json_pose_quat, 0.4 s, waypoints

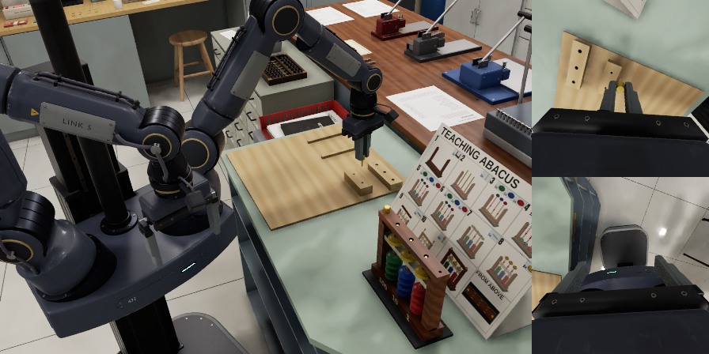R 308 16 1039, 0 0 -100, 0 -100 0, 110. L 186 623 892, 0 1 -100, -3 -100 -1, 14. Base. Camera 927 -243 1613, -67 48 -57, 63 77 -9
{"right": {"position": [0.308, 0.016, 1.039], "rotation": [0.001, 1.000, 0.000, -0.001], "gripper": 0.110}, "left": {"position": [0.186, 0.623, 0.892], "rotation": [0.003, -1.000, 0.013, -0.001], "gripper": 0.014}, "base": [0.000, 0.000, 0.000]}

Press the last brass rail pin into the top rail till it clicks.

{"right": {"position": [0.308, 0.016, 1.040], "rotation": [0.000, 1.000, 0.000, 0.000]}, "left": {"position": [0.310, 0.547, 0.949], "rotation": [-0.002, -0.998, 0.066, -0.001], "gripper": 0.000}}
